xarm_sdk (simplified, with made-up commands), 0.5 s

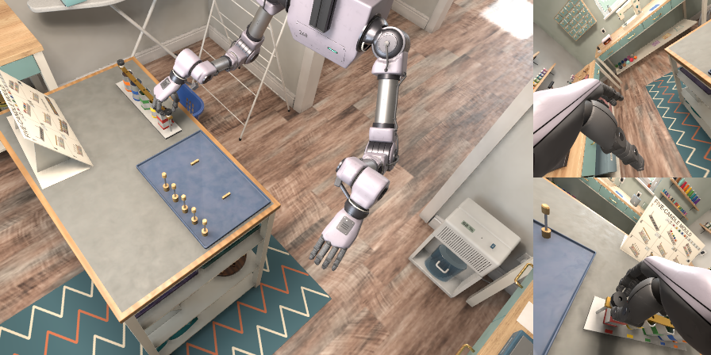R 452 -390 133, 0 0 -100, 92 -38 0, 27, tips 15 26 124, 22 68 126, 5 69 126, -12 43 56, -28 40 51. L 592 426 293, 0 0 -100, -100 0 0, 96, tips 15 12 123, 26 -105 124, 5 -106 125, -16 -106 122, -40 -102 103. Base. Camera 1128 526 1292, -49 -30 -82, -63 77 9
right.set_servo_cartesian([452.2, -389.7, 132.7, -179.9, 0.0, 67.5])
right.set_gripper_position(243)
right.move_thumb(15.3, 26.1, 124.4)
right.move_index(22.4, 68.4, 125.7)
right.move_middle(5.0, 68.7, 125.7)
right.move_ring(-11.8, 42.9, 55.6)
right.move_little(-27.7, 39.9, 51.0)
left.set_servo_cartesian([592.2, 425.5, 292.6, 180.0, 0.0, -90.0])
left.set_gripper_position(850)
left.move_thumb(15.0, 12.0, 123.1)
left.move_index(25.9, -105.4, 124.4)
left.move_middle(5.0, -106.2, 125.3)
left.move_ring(-16.1, -106.3, 121.7)
left.move_little(-39.7, -102.0, 103.2)
base.move(0.0, 0.0, 0.0)

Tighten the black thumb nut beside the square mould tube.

right.set_servo_cartesian([452.0, -389.8, 132.7, -179.9, -0.2, 112.6])
right.set_gripper_position(284)
right.move_thumb(15.0, 24.6, 124.4)
right.move_index(22.8, 70.4, 125.6)
right.move_middle(5.0, 69.6, 125.7)
right.move_ring(-11.6, 39.8, 66.1)
right.move_little(-27.4, 37.8, 59.6)
left.set_servo_cartesian([592.3, 425.1, 292.5, 180.0, 0.0, -90.0])
base.move(0.1, 0.0, 0.0)
